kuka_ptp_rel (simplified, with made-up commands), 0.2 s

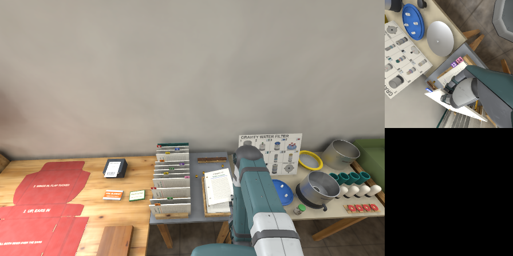R joints -7 87 133 -102 171, 420 37 160, 97 22 14, 16 -10 -98, 2, tips 15 38 124, 21 54 125, 5 56 126. Torso joints 873. Base. Camera 21 185 1028, 71 11 -70, 15 -99 0

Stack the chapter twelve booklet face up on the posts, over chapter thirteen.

PTP_REL {A1 -0.25, A2 2.08, A3 -1.47, A4 -1.75, A5 -0.29}
GRIP(0.0)
